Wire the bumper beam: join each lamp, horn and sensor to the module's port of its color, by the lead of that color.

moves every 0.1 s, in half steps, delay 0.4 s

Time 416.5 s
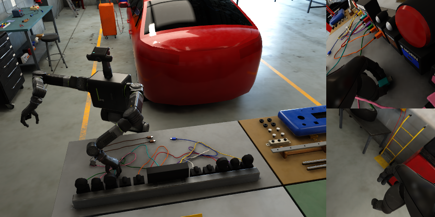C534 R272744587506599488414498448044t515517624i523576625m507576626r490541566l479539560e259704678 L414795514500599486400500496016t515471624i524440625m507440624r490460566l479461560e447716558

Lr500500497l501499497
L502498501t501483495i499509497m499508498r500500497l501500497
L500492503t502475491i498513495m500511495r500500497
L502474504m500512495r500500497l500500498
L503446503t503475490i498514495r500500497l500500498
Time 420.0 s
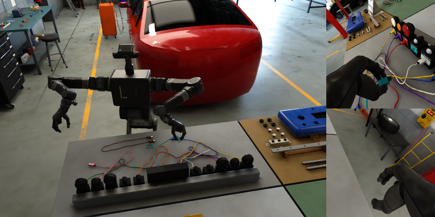C534 R332744570508599489430498429044t515517624i523576625m507576626r490541566l479539560e295704655 L517758555505597477401501484012t515469624i525442625m507441625r490457556l478458551e544695610

hold
hold
hold
Lt504475491m498513493
hold
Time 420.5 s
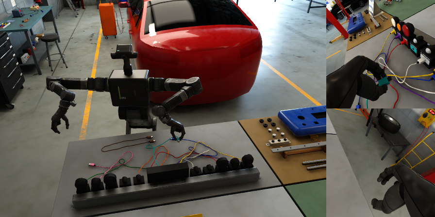C534 R330744569509599489430499429044t515517624i523576625m507576626r490541566l479539560e295704655 L515758554506597477401502484012t515469624i525442625m507441625r490457556l478458551e544696611

hold
hold
L517506496
L534514484502500501500
L561526470506500502500
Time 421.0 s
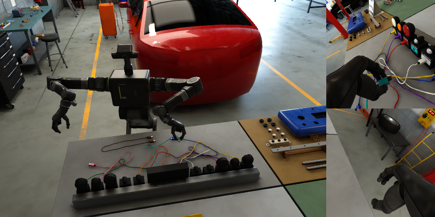C534 R330744569509599489430498429044t515517624i523576625m507576626r490541566l479539560e295704655 L515758554506597477401502484012t516469624i525442625m506441624r490457556l478458551e544696611

L584536458506500502500
L602546452506500502500
L607548449506502502500
L604550446506502502500
L593550447505502504500e497536485
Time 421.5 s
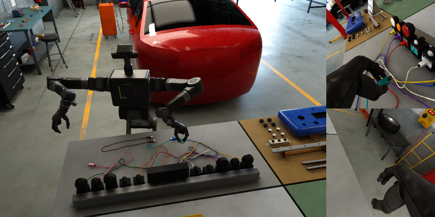C534 R330744569509599489430498429044t515517624i523576625m507576626r490541566l479539560e295704655 L522761551505598479401501484012t516469624i525442625m505442624r490457556l478458551e546698612

L570554447503500503500
L546556450503500500500
L524550455
L511538462
L503522474t502474490i496513495m500512495
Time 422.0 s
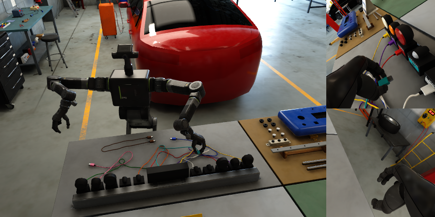C534 R330744569508599489430498429044t515517624i523576625m507576626r490541566l479539560e295704655 L548774537502599485401499485012t516469624i525442625m505442624r490457556l478458551e548706612

L501510486
hold
L500498500
hold
hold
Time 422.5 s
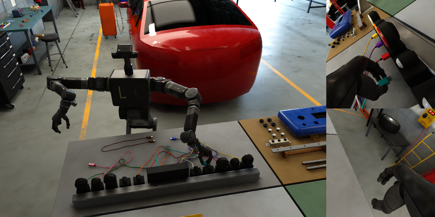C534 R330744569508599490430498429044t515517624i523576625m507576626r490541566l479539560e295703655 L555786527502599487401500484012t516469624i524442625m505442624r490457556l478458551e541713603

L501496496500502500500
L503496487500506500500
L504496483500508500500
L504496480500510500500t501474490m500511494
L502496478
L501496483
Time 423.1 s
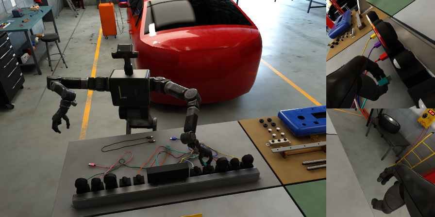C534 R330744569508599489430498429044t515517624i523576625m507576626r490541566l479539560e295703655 L555786525502599487401500485012t516469624i522441625m506442624r490457556l478458551e540713602

L500498490
L501498493
hold
hold
hold
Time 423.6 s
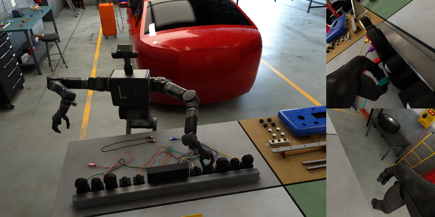C534 R330744569508599489430498429044t515517624i523576625m507576626r490541566l479539560e295703655 L556786520501599487400500491012t515469624i522442625m507442624r490457556l478458551e537714600

L498498493496500499500
L498498493493500499500
L496498492497502500500
hold
L497498497502500501500
L497498500502500501500
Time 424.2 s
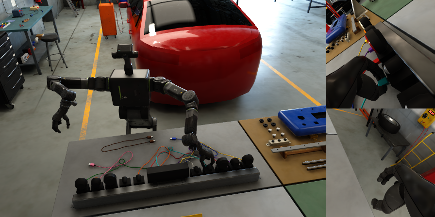C534 R330744569508599489430498429044t515517624i523576625m507576626r490541566l479539560e295703655 L556786520501599487400500490012t514469624i522442625m507442624r490457556l478458551e537715599

hold
hold
Lt501487496i500507498m499506497
Lt499500500i500501500m500501500
Lt500501500i500499500m500499500
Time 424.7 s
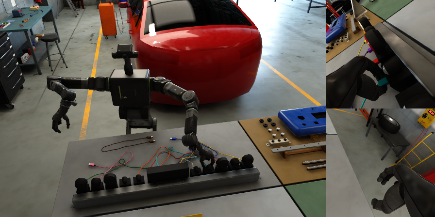C534 R330744569508599489430498429044t515517624i523576625m507576626r490541566l479539560e295703655 L556786519501599486400500491012t514469624i522441625m507442624r490457556l478458551e536715599

L497498500t500501500i499498500m500498500
Lt500501500m500498500
Lt500502500i500498500m500497500
Lt500504500i500497500m500497500
Lt500502500i500497500
Lm500498500r500501501l500501501
